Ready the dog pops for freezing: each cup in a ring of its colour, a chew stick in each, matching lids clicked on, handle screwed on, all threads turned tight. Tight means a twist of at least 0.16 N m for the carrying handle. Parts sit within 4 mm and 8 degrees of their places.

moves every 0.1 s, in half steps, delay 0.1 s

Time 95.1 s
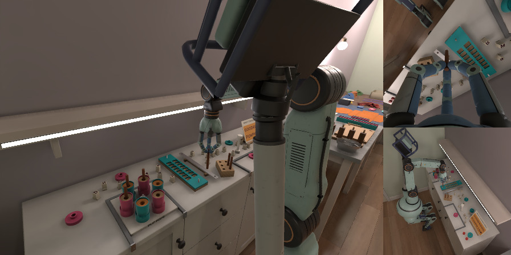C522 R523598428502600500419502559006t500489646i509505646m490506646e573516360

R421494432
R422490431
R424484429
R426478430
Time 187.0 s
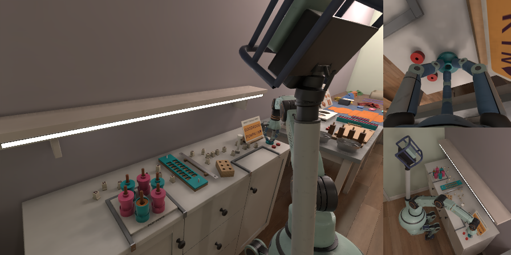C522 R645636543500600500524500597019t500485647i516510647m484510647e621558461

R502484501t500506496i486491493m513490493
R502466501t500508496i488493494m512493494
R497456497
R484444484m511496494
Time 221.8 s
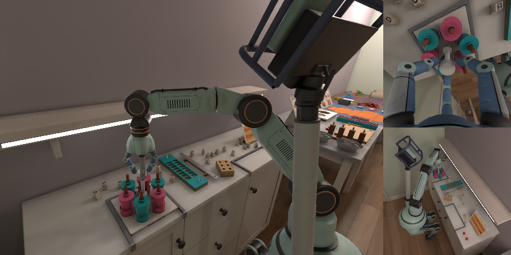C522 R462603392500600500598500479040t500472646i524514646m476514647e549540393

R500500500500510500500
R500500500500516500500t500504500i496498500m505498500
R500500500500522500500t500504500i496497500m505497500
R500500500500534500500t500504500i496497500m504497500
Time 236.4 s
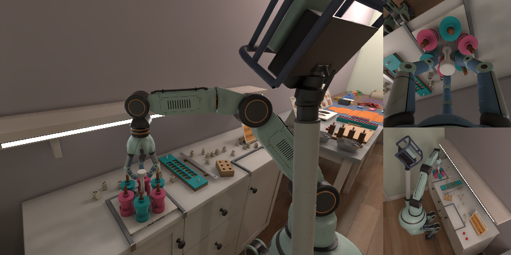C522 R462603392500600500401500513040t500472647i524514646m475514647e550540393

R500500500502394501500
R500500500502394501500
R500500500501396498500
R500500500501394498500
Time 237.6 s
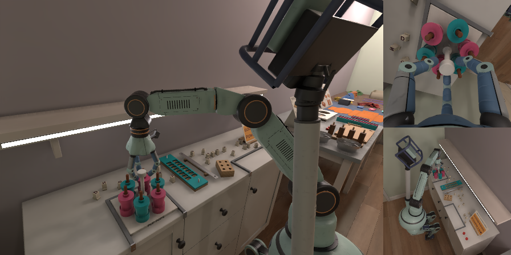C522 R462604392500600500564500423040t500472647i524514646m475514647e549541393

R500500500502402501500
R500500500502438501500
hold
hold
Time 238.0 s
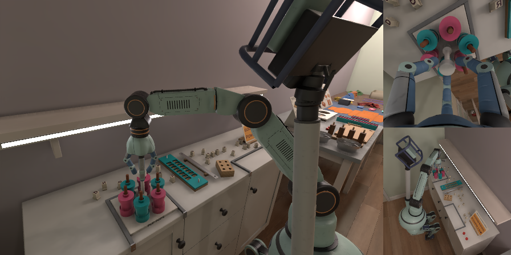C522 R462604392500600500598500478040t500472647i524514646m475514647e549541393

hold
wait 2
R500502500
hold
hold
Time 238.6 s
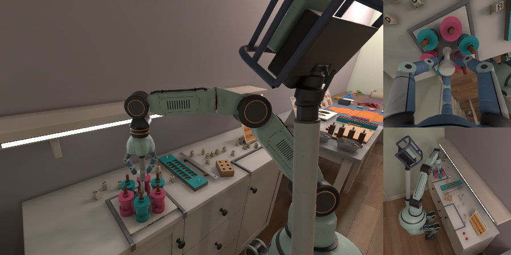C522 R462604392500600500598500479040t500472647i524514646m475514647e549541393

hold
R500500500500504500500t500505500i496498500m505497500
R500500500500508500500
R500500500500514500500t500505500i496498500m505497500
R500500500500522500500t500505500i496498500m505497500
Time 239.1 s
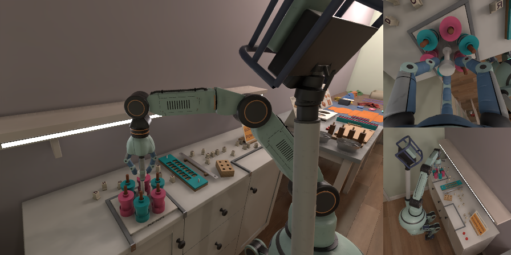C522 R462604392500600500597500476034t500475647i522512646m478512647e549541393

R500500500498534499500t500505500i496498500m505497500
R500500500498550499500t500500499i496498500m501500499
R500502500500574500500t500505498i495497498m506496497
R500502500500596500500t500513494i486492492m515490491
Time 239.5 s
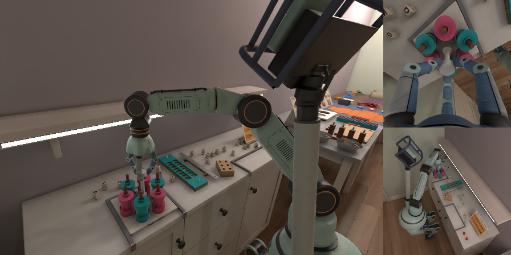C522 R462604392500600500588500452028t500478647i519511647m481512648e549541393

R500500500500606500500t500520490i477488486m524484485
R500500500498608499500t500522489i476487484m525483483
R500498500498608499500t500521490i476487485m525483484
R500498500500610500500
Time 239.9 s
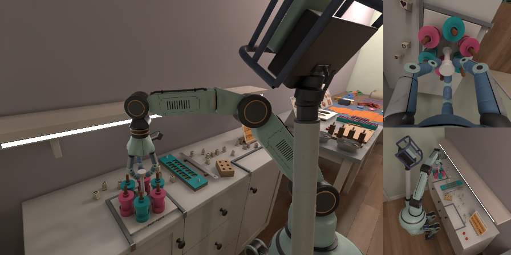C522 R462604392500600500531500405025t500479646i518510646m483511646e549541393

R500498500500608500500t500520490m524483484
R502498501498608499500
R502498501498608499500
R500498500500608500500
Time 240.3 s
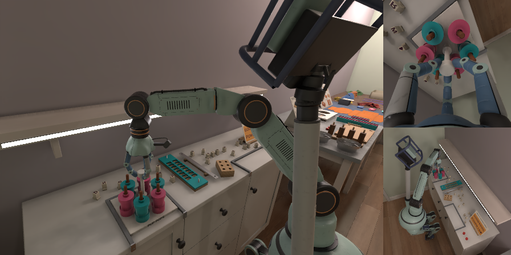C522 R462604392500600500452500412025t500480646i517510646m483511646e549541393

R500498500500606500500
R500498500497608501500
R502498501497610501500
R502498501500608500500
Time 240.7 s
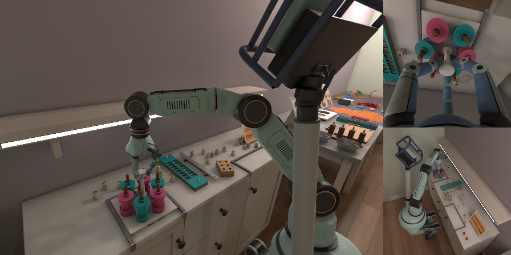C522 R462604392500600500403500475025t500480646i518510646m483511646e549540393

R500498500500606500500
R500498500498608499500
R500498500497606501500
R500498500499606502500m523482484
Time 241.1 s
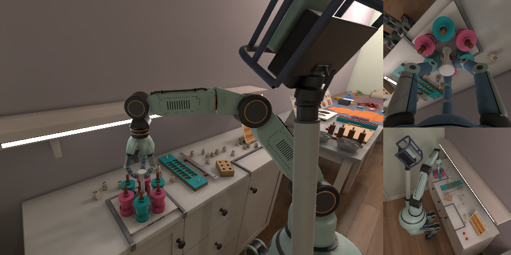C522 R462604392500600500416500554025t500480646i518510646m483511646e549541393

R502498501500608500500
R500498500498606499500
R500498500499608502500
R500498500499608502500
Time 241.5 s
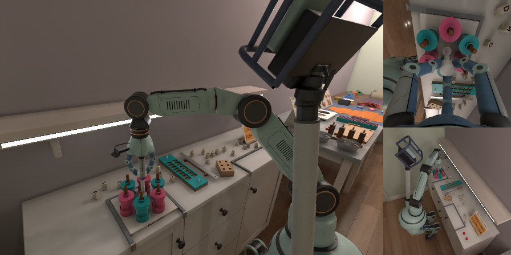C522 R462604392500600500481500598025t500480646i518510646m483511646e549541393

R500498500500606500500t500518491i478490487m520482486
R500498500500600500500t500520490i473491485m521479485
R500498500500564500500i472494485m518477485
R500498500500526500500i471495485m517475485
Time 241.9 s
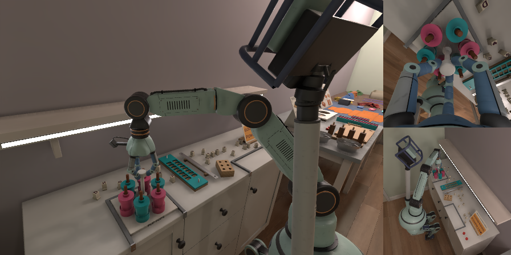C522 R463604392500600500555500583025t500480646i521505646m487514646e549540393

Ri470497485m515473485
Ri469499485m514472485
Rt500515493i476496489m514480489
R499496502t500505498i492499497m505493497
R499494502500502500500t500499500i501500500m499501500
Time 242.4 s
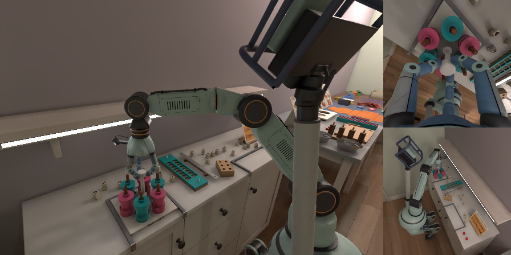C522 R463604392500600500564500577025t500480646i521504646m488515646e549540393

R499488502t500497500i503502500m497501500
R500482500t500496500i504503500m496502500
R500476500t500483500i512511501m482506500
R503468499t500485500i510512501m482504500
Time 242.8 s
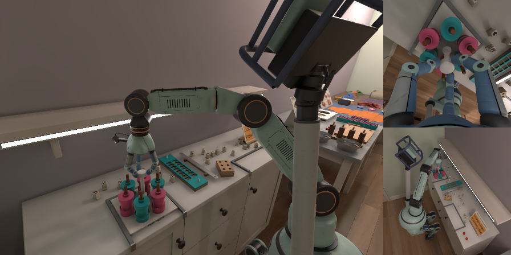C522 R462602392500600500564500577031t500476646i523505646m485517646e549540393

R511454487t500490500i507510500m486502500
R521440475i503506500m494499500
R529444467i501503500
R531452462
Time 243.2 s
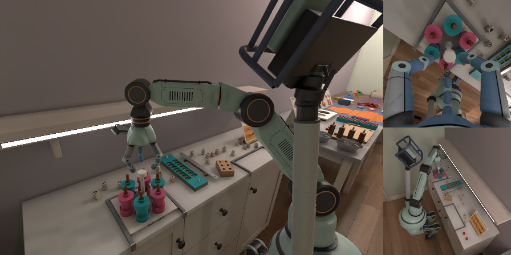C522 R465592389500600500564500577059t500462647i533517646m468520646e551539392

R527468469
R518480478
R507492490
hold
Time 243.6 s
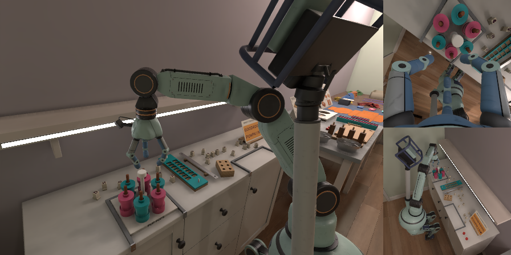C522 R470584383500600500564500577060t500462647i533518647m468519646e556535390

R500500500
hold
hold
hold
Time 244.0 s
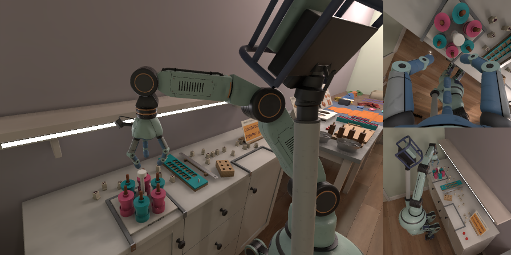C522 R470584382500600500564500577060t500462647i533518647m468519646e556535390

hold
hold
hold
hold
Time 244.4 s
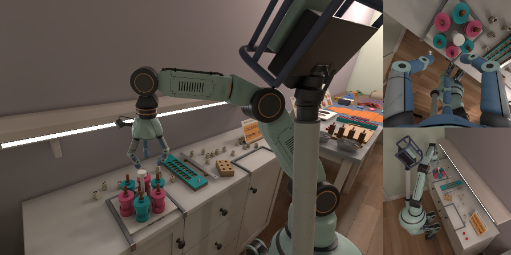C522 R470584382500600500564500577060t500462647i533518647m468519646e556535390

done
